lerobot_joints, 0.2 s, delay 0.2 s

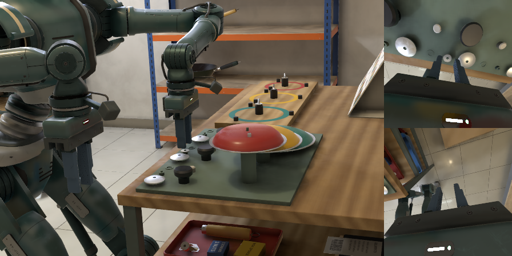R joints 71 87 -69 119 -91 91 -148, 351 -399 114, 1 -1 -100, -1 -100 1, 29. L joints 88 28 -101 116 -97 80 -91, 358 63 43, 0 0 -100, 1 -100 0, 29. Torso joints 324. Base. Camera 868 -1184 461, -35 90 -28, 94 35 -6
{"right_j1.pos": 70.6, "right_j2.pos": 87.3, "right_j3.pos": -69.4, "right_j4.pos": 119.1, "right_j5.pos": -90.6, "right_j6.pos": 91.4, "right_j7.pos": -148.0, "right_grip.pos": 27, "left_j1.pos": 87.6, "left_j2.pos": 28.1, "left_j3.pos": -100.7, "left_j4.pos": 116.1, "left_j5.pos": -97.0, "left_j6.pos": 80.4, "left_j7.pos": -90.8, "left_grip.pos": 27, "t1.pos": 324.0, "forward.pos": 0.0, "left.pos": 0.0, "turn_left.pos": 0.0}

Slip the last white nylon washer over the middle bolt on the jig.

{"right_j1.pos": 70.6, "right_j2.pos": 87.3, "right_j3.pos": -69.4, "right_j4.pos": 119.1, "right_j5.pos": -90.7, "right_j6.pos": 91.4, "right_j7.pos": -148.0, "right_grip.pos": 27, "left_j1.pos": 85.9, "left_j2.pos": 28.0, "left_j3.pos": -102.1, "left_j4.pos": 115.6, "left_j5.pos": -99.4, "left_j6.pos": 79.0, "left_j7.pos": -90.6, "left_grip.pos": 27, "t1.pos": 324.0, "forward.pos": 0.0, "left.pos": 0.1, "turn_left.pos": 0.0}
